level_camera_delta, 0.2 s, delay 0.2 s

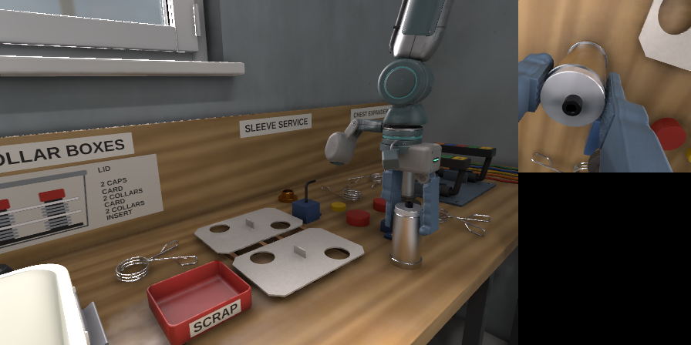R 247 241 529, 0 100 0, -60 0 80, 50. Camera 1099, -1 25 97, 100 4 0

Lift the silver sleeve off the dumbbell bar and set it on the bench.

R500500500500500500514
